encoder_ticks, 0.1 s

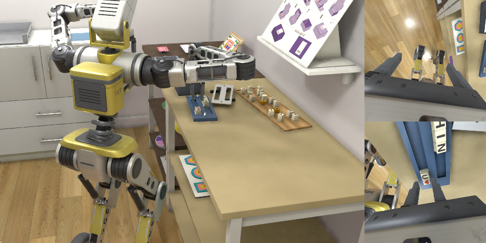R joints 110 74 -105 135 -77 99 -147, 268 -283 78, -18 -10 -98, 47 -88 0, 30. L joints 119 38 -88 118 119 -97 82, 323 111 210, 0 0 -100, 0 -100 0, 110. Torso joints 302. Base. Camera -1329 -827 792, 84 32 -44, 36 -93 1
3298,2888,851,3586,1171,3176,374,30,3397,2482,1052,3388,3408,947,2982,110,302,0,0,2048

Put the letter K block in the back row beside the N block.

3325,2911,884,3597,1197,3188,368,30,3397,2482,1052,3388,3407,947,2982,110,302,0,0,2048
